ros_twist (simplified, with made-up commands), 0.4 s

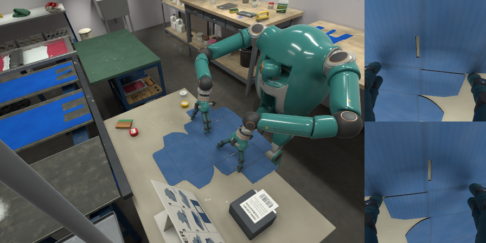R 558 -78 26, 28 13 -95, -1 99 13, 126, tips 0 -75 145, 12 74 147, -12 74 147. L 565 181 24, 28 -13 -95, 4 99 -12, 126, tips 0 74 145, 12 -74 147, -12 -74 147. Base. Camera 979 591 817, -31 -65 -69, -86 50 -9

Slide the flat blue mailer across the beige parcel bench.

right_twist: {linear: {x: -0.036, y: 0.009, z: 0.002}, angular: {x: -0.01, y: 0.05, z: 0.00}}
right_gripper: {position: 0.126}
right_thumb: {thumb_x: 0.000, thumb_y: 0.000, thumb_z: 0.000}
right_index: {index_x: 0.000, index_y: 0.000, index_z: 0.000}
right_middle: {middle_x: 0.000, middle_y: 0.000, middle_z: 0.000}
left_twist: {linear: {x: -0.035, y: 0.008, z: 0.001}, angular: {x: 0.00, y: 0.05, z: 0.00}}
left_gripper: {position: 0.126}
left_thumb: {thumb_x: 0.000, thumb_y: 0.003, thumb_z: -0.001}
left_index: {index_x: 0.000, index_y: 0.000, index_z: 0.000}
left_middle: {middle_x: 0.000, middle_y: 0.000, middle_z: 0.000}
cmd_vel: {linear: {x: 0.000, y: 0.000}, angular: {z: 0.000}}
